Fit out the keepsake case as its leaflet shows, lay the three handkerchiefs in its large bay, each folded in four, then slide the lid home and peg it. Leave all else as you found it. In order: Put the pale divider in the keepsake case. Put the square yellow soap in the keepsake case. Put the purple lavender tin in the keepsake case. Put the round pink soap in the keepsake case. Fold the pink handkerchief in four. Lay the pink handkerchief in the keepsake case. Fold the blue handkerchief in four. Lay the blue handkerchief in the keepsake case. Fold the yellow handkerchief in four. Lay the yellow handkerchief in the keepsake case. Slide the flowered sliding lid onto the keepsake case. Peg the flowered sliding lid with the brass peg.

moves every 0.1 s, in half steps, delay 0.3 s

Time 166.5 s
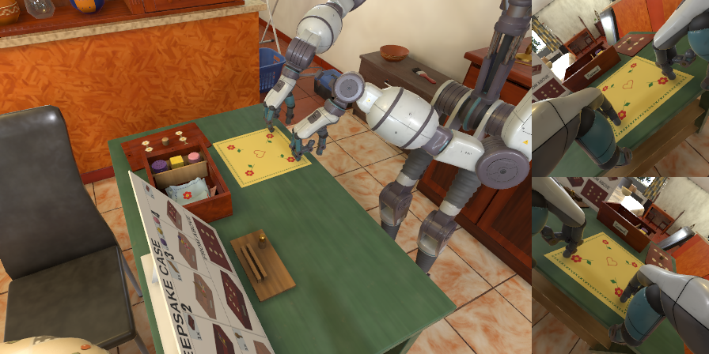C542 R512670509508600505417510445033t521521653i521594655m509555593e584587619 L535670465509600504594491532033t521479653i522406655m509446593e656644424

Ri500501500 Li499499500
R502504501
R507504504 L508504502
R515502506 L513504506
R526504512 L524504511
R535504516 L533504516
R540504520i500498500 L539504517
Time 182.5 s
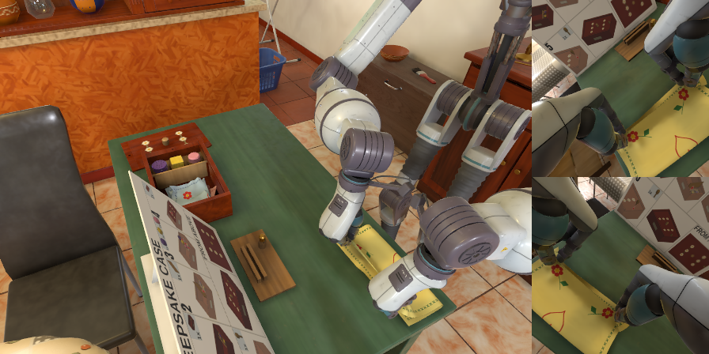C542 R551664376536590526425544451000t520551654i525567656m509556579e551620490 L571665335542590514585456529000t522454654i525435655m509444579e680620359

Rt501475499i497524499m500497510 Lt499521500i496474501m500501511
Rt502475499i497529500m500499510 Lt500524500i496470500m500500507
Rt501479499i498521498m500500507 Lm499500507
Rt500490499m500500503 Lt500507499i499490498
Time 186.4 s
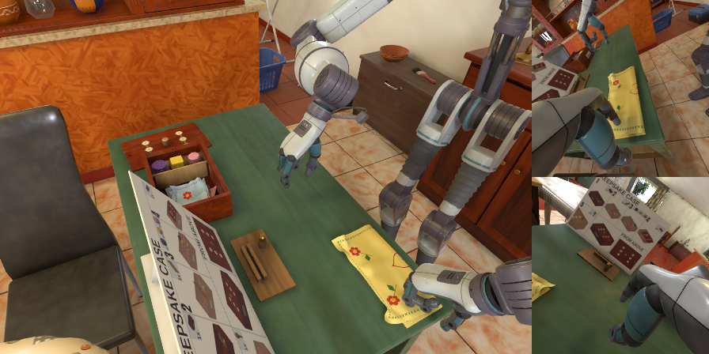C542 R521652417500600501417501445034t522521653i522595655m509555593e539611547 L585669332508600494572490431033t521478653i521405655m508446593e702610350

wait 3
L503502497
L505502489
L511502478
L515502469
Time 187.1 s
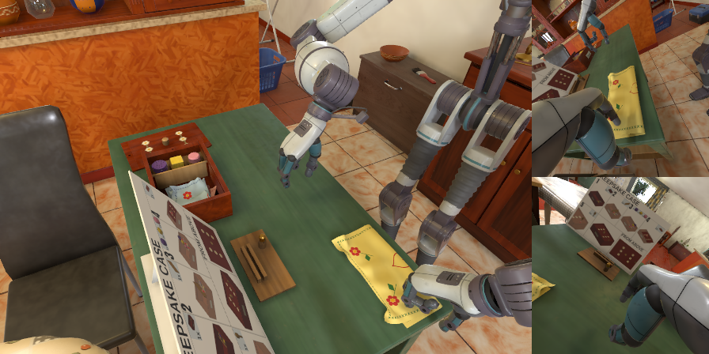C542 R521652417500600501417501445034t522521653i522595655m509555593e539611547 L585670332507600494572491431032t521478653i521406655m508446593e702610350

L515502469i500501500
L514502473
L510502480
Li500502500
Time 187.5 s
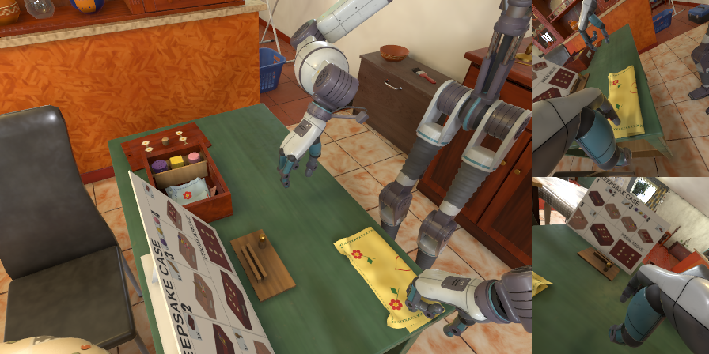C542 R521652417500600501417501445034t522521653i522595655m509555593e539611547 L586670329507600494572491431033t521478653i521404655m508446593e703610349

hold
hold
L501508498516498517500t500499500i500502500
L499512498533498537500t500496500i500505500
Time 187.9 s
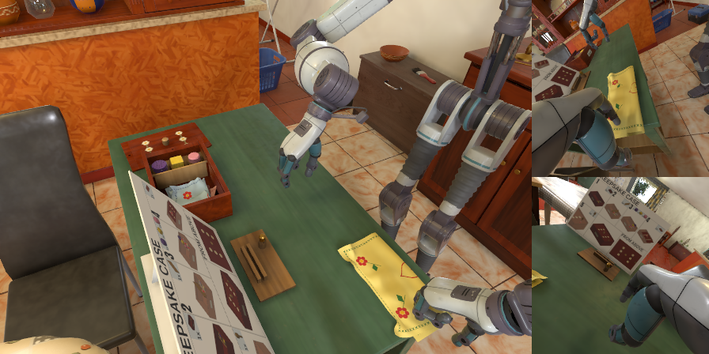C542 R521652417500600501417501445034t522521653i522595655m509555593e539611547 L588670325507600494572491431033t521479653i521404655m508446593e703609348

L501518496543498546500i500505500
L497514497540500543500t500496500i501505500
L494516498535500537500t500497500i501505500
L492516500532500534500t500497500i501505500
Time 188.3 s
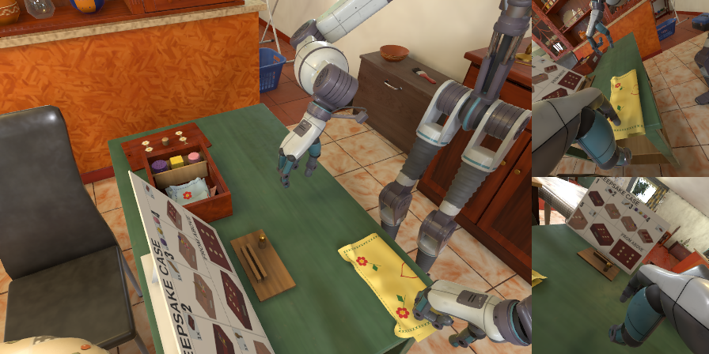C542 R521652417500600501417501445034t522521653i522595655m509555593e539611547 L588671325492599508572512432029t521476653i522408655m508446593e706613353

L492516500529500529500t500497500i500505500
L489514501524500526500t500496500i500505500
L491508502516500517500i500505500
L494504507508500509500t500496500i501505500
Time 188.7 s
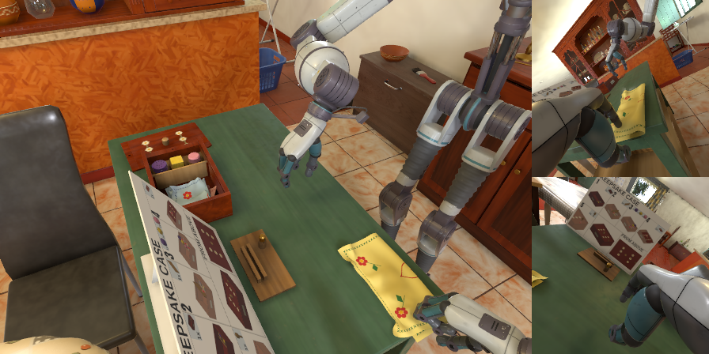C542 R521652417500600501417501445034t522521653i522595655m509555593e539611547 L586673326469591529566542438023t521473653i523413655m508446593e702618358

L499492504t500496500i501505500
L501486504t500496500i501505500
L502482501t500496500i500505500
L502484499t500496500i500505500
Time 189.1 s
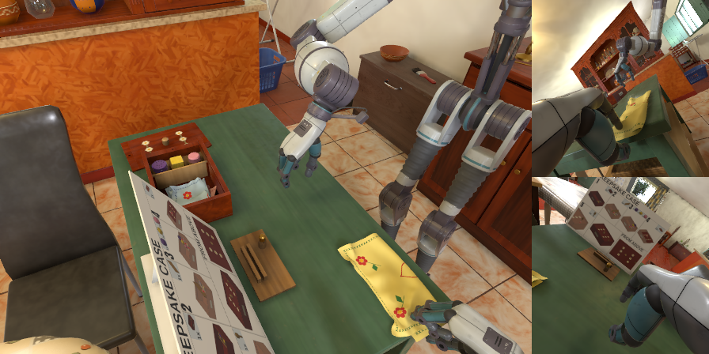C542 R521652416500600501417501445034t522521653i522595655m509555593e539611547 L584675327458581540559558444017t522469653i523419655m508446593e697622361

L502484501499500498500t499496500i500505500
L501486504497500497500t500496500i501505500
L498488506495500494500t500496500i501505500
L498490508495500494500t500496500i501505500
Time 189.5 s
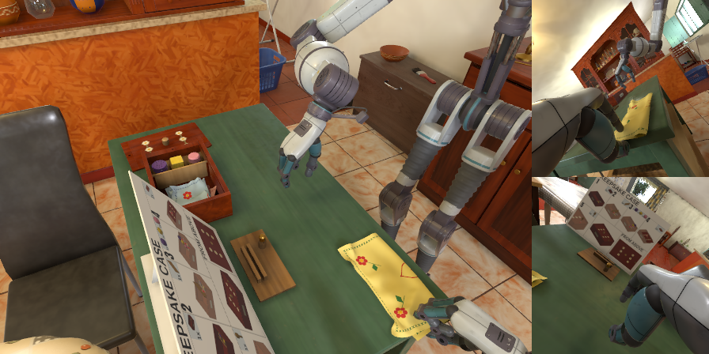C542 R521652417500600501417501445034t522521653i522595655m509555593e539611547 L584671327458582540559558444009t522465653i524425655m508446593e698622361

L498492508495500494500t500496500i500505500
L498494508493500494500t500496500i501505500
L497496503493500494500t500498500i501506499
L497496503t500499500i500504499
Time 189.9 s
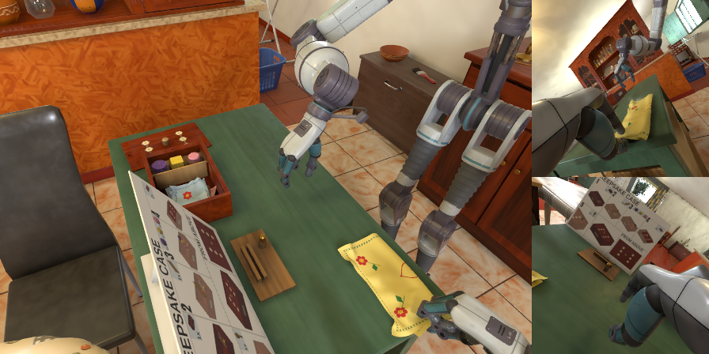C542 R521652417500600501417501445034t522521653i522595655m509555593e539611547 L584669328461584537561554442001t522460653i525431655m508446593e701621360

L499498502499500498500t500496499i500504499
Lt501491498i501507498m500500496
Lt501489497i502509497
Lt501489497i502510496m500500496
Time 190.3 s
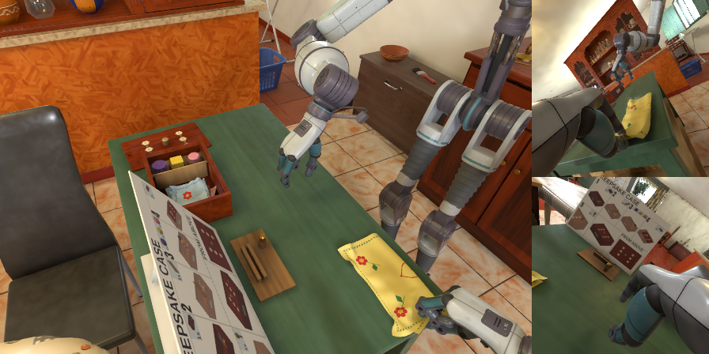C542 R521652417500600501417501445034t522521653i522595655m509555593e539611547 L583668329464587534563550440000t521457653i525437655m508446593e702620360

Lt501488497m500500496
Lm500500496
Lm500500496
L498496501497500497500t501487497i501508497m500500496
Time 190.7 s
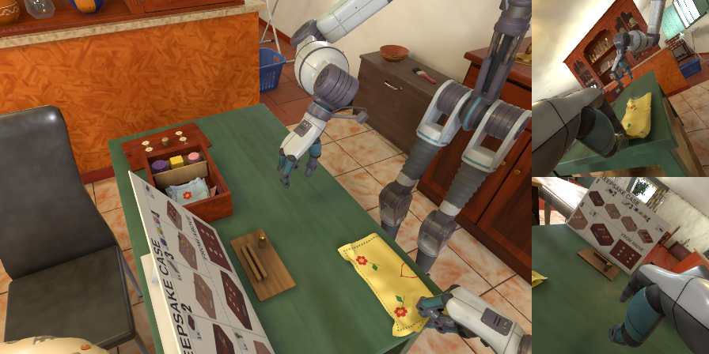C542 R521652417500600501417501445034t522521653i522595655m509555593e539611547 L583668329465587534563549440000t522456653i526438654m508446589e702620360

L496488507493500494500m500500496
L491470518485502485500i501509497m501500496
L484456535476504474500t501486496m501499497
L471440550469504470500m500499498
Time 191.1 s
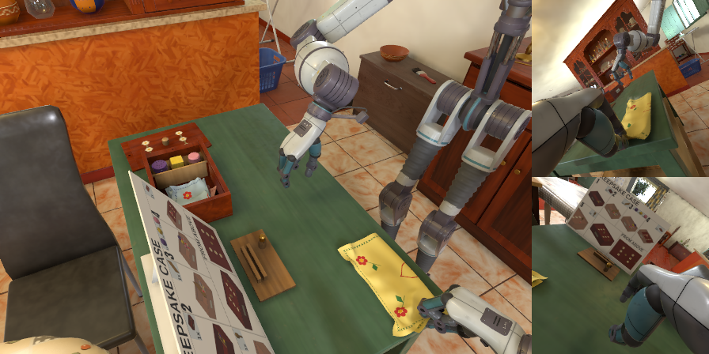C542 R521652417500600501417501445034t522521653i522595655m509555593e539611547 L583668329465588533564548440000t521457654i526439654m508445583e702620359

L464436567467506470500
L460446580469508470500
L454454587471508471500
L452470592472508473500
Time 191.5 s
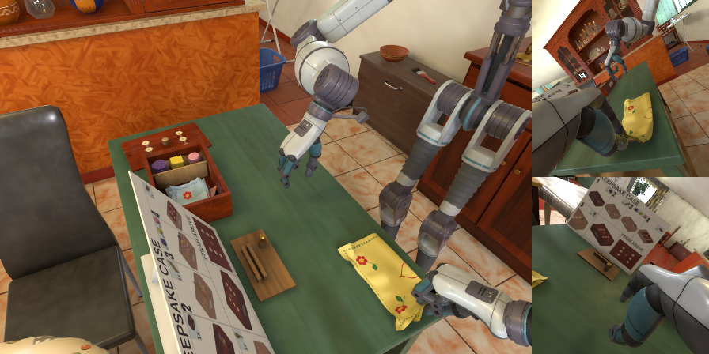C542 R521652416500600501417501445034t522521653i522595655m509555593e539611547 L580659336482597517569525432000t521456654i525438654m509445579e704613353

L451482596472508475500
L451498596472510475500
L451510596470510473500
L455524591470508475500
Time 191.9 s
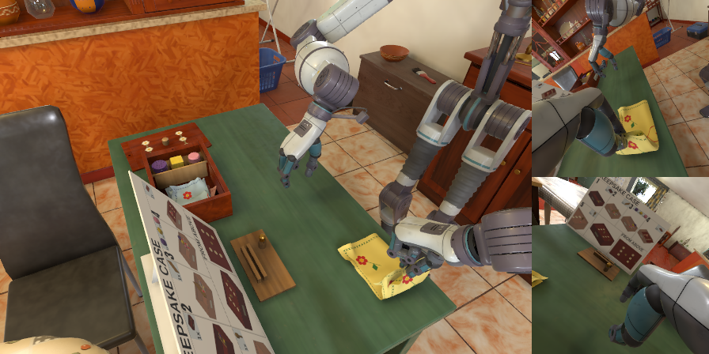C542 R521652417500600501417501445034t522521653i522595655m509555593e539611547 L572651353502600497567496426000t521456654i525438654m509444579e692611349

L460534582469508477500
L466542567471506477500
L474546553476504481500
L481542538483504487500
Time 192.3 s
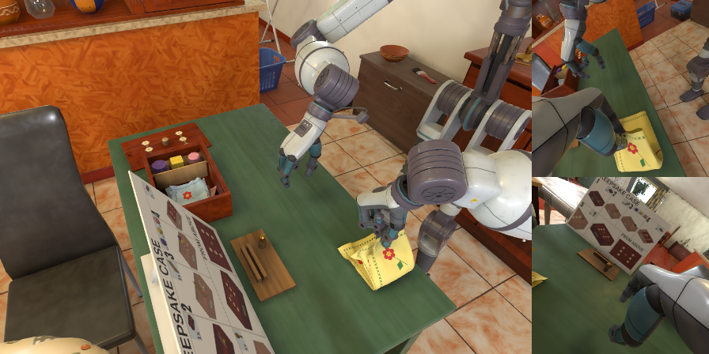C542 R521652417500600501417501445034t522521653i522595655m509555593e539611547 L564653369518596478560472425000t521456654i525438654m509444579e677612350

L489536524
L495522511496502499500
hold
hold
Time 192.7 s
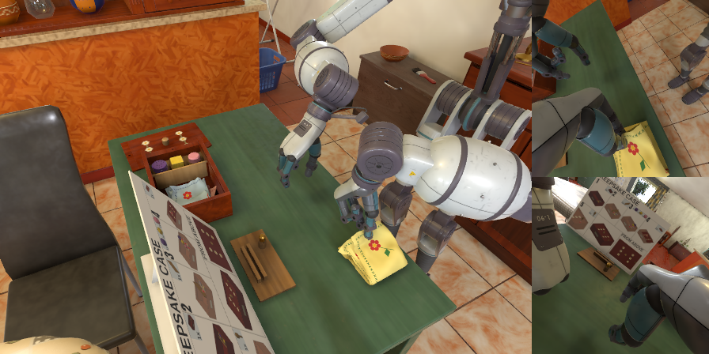C542 R521652417500600501417501445034t522521653i522595655m509555593e539611547 L559661379529588462553452430000t520456654i525438654m509444579e662614356

hold
hold
hold
Lt502492498i501504499m500500502
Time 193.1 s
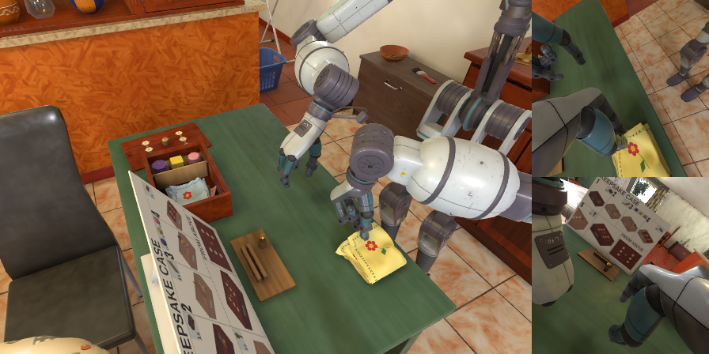C542 R521652416500600501417501445034t522521653i522595655m509555593e539611547 L558664381529587460552450430000t520456654i525438654m509444579e660615357

Lt501507500i498486502m500501507
Lt501520500i496471501m500501511
Lt501523500i497474500m500500508
Li498480498m500500507
Lt500507499i499489498m500500503
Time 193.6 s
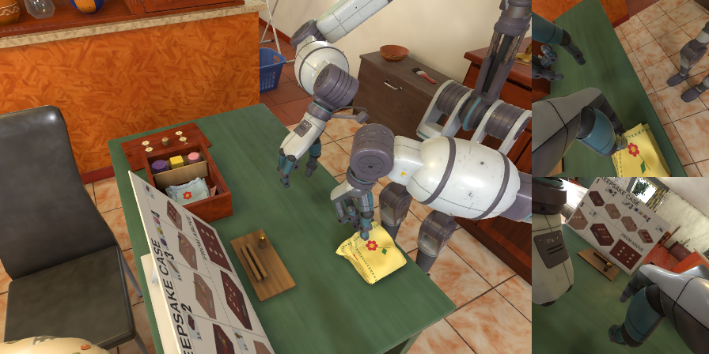C542 R521652417500600501417501445034t522521653i522595655m509555593e539611547 L558664381529587460552450430000t520457654i525437655m509445582e660615357

Lm500500502
Lm500500501
hold
hold
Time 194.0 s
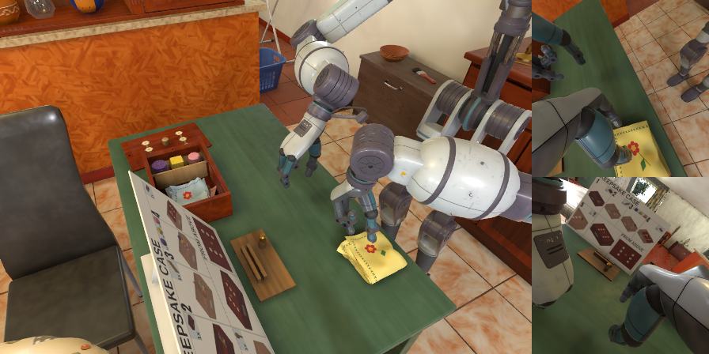C542 R521652417500600501417501445034t522521653i522595655m509555593e539611547 L558664381529587460552450430031t521478653i522408655m509446592e660615357

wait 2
L499500504503500503500
L497500510510500507500
L493500519521500514500
L488498528529500521500
L487490530538498528500
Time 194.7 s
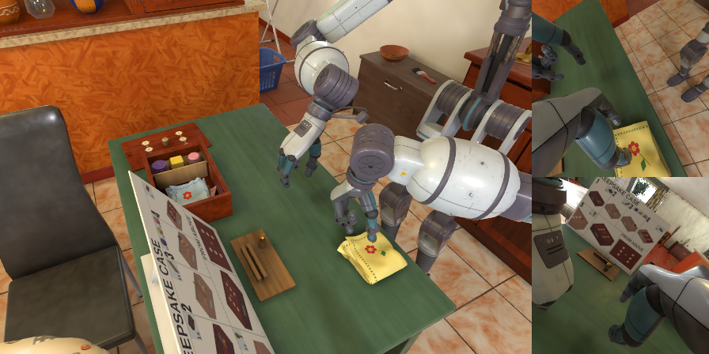C542 R521652417500600501417501445034t522521653i522595655m509555593e539611547 L558664381529587461552451430033t521479653i522405654m509446593e661615357

L491476524542498533500
R507500496 L510458493537490529500
R516500488 L537442457524478519500
R534502475 L560448424511462512500
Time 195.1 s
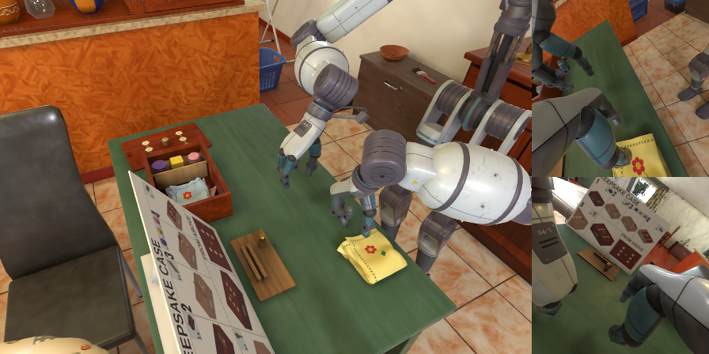C542 R521652417500600501417501445034t522521653i522595655m509555593e539611547 L555664387517596478557472423033t521479653i522405654m509446593e667618359

R553502459501498498500 L570470410505448506500
R574504446503496497500e514528435 L576490403501440502500
R588504434503496497500e517530420 L576492401501436502500
R596504428503496497500e524534409 L576492401501436502500
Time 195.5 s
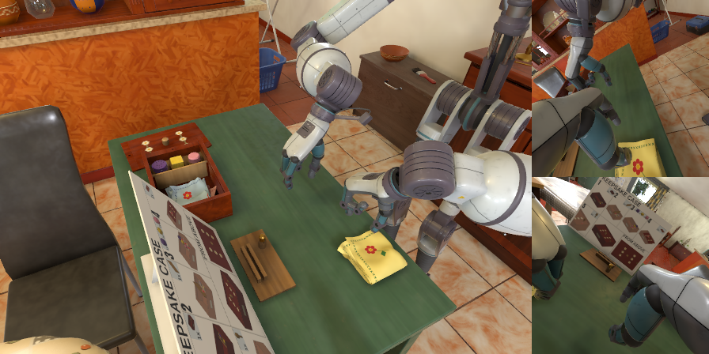C542 R524652414501600500417501444034t522521653i522595655m509555593e540612545 L560654381503600496570495429033t521479653i522405654m509446593e684619357

R601506425503496497500e532536405 L576494403501438502500e609484513
R601504425503496497500e534532404 L573492405499438504500e599486518
R601504425503496497500e537526402 L573490405499438504500e591484522
R600504427504496495500e540524403 L572494408499442502500e579486521
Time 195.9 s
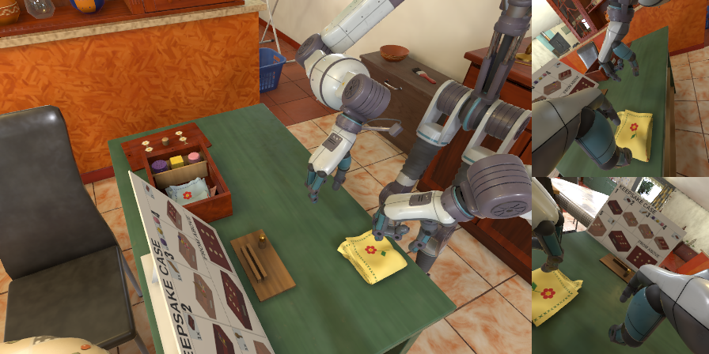C542 R541653402503600502418504442034t522521653i522595655m509555593e544619530 L575652362502600499594497465033t521479653i522405654m509446593e708615356

R598504428504496495500e544520406 L566494417499446502500e564490523
R585516435e544518421 L550496435498458499500e544496521
R569530449501498498500e539516443 L533496458498472499500
R545536467501498498500 L517500478498486499500
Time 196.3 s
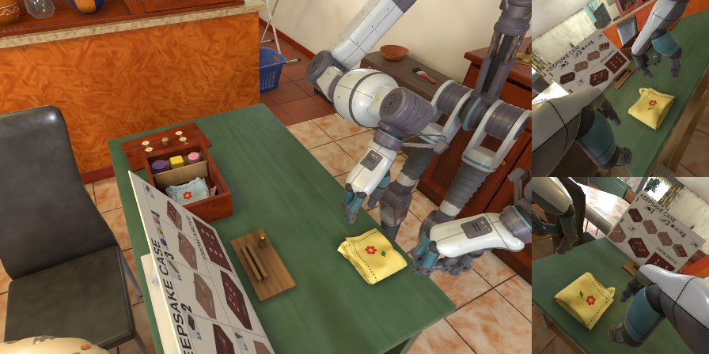C542 R561654387506600504420507440034t522521653i522595655m509555593e551624511 L590650343500600500600500507033t521479653i522405654m509446593e727612360

R526530482 L506502493498494499500
R511514491
R505506497
hold
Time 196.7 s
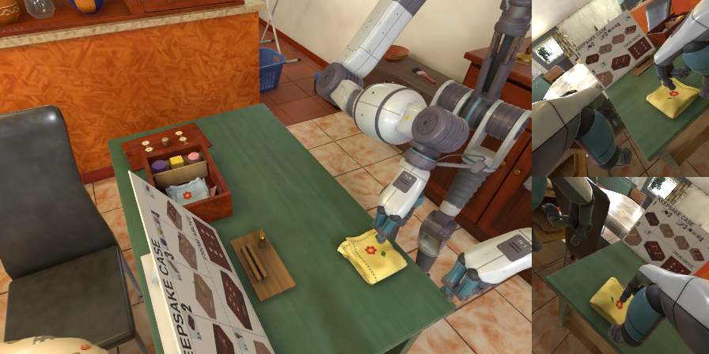C542 R577659376508599506421510439034t522521653i522595655m509555593e560628498 L598650333499600500596500529033t521479653i522405654m509446593e734612363

L500500500
hold
hold
hold
